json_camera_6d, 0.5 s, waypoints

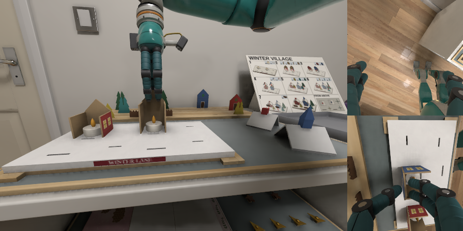R -49 -51 285, 2 99 14, 13 13 -98, 10, tips 0 -14 145, 12 13 146, -12 13 147. L -438 -85 -13, 0 97 24, 82 -14 55, 126, tips 0 75 145, 12 -74 147, -12 -74 147. Base. Head -34 14. Camera 125, 0 -97 -25
{"right": {"position": [-0.049, -0.051, 0.285], "rotation": [0.992, -0.039, 0.124, 0.128, 0.134, -0.983], "gripper": 0.010, "thumb": [0.000, -0.014, 0.145], "index": [0.012, 0.013, 0.146], "middle": [-0.012, 0.013, 0.147]}, "left": {"position": [-0.438, -0.085, -0.013], "rotation": [-0.566, -0.198, 0.800, 0.824, -0.136, 0.549], "gripper": 0.126, "thumb": [0.000, 0.075, 0.145], "index": [0.012, -0.074, 0.147], "middle": [-0.012, -0.074, 0.147]}, "base": [0.000, 0.000, 0.000], "head": [-0.601, 0.249]}

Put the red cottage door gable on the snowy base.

{"right": {"position": [-0.048, -0.072, 0.281], "rotation": [0.993, -0.036, 0.111, 0.115, 0.134, -0.984], "gripper": 0.013, "thumb": [0.000, -0.015, 0.145], "index": [0.012, 0.014, 0.146], "middle": [-0.012, 0.015, 0.147]}, "left": {"position": [-0.438, -0.085, -0.013], "rotation": [-0.566, -0.198, 0.800, 0.824, -0.136, 0.549], "gripper": 0.126, "thumb": [0.000, 0.075, 0.145], "index": [0.012, -0.074, 0.147], "middle": [-0.012, -0.074, 0.147]}, "base": [0.000, 0.000, 0.000], "head": [-0.601, 0.249]}
